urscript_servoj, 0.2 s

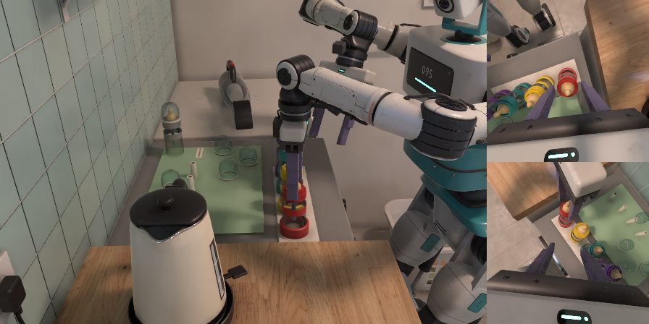R joints 113 20 -87 115 -87 79 60, 398 33 193, 33 24 -91, 61 -80 1, 67. L joints 100 30 -89 86 -81 96 -144, 505 138 129, 0 0 -100, 35 94 0, 67. Torso joints 326. Base. Camera 738 1024 679, -12 -87 -47, -99 16 -4
servoj([1.9742, 0.3482, -1.5208, 2.0082, -1.5180, 1.3720, 1.0542]) # right
rq_move(121) # right
servoj([1.7499, 0.5154, -1.5555, 1.4938, -1.4207, 1.6831, -2.5154]) # left
rq_move(122) # left
set_torso([0.326])
set_base([0.000, 0.000, 0.0000])

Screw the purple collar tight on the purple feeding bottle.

servoj([1.9180, 0.4660, -1.4888, 1.8810, -1.3383, 1.4772, 0.5435]) # right
servoj([1.8122, 0.5060, -1.5696, 1.4691, -1.3707, 1.7057, -2.0904]) # left
set_torso([0.325])
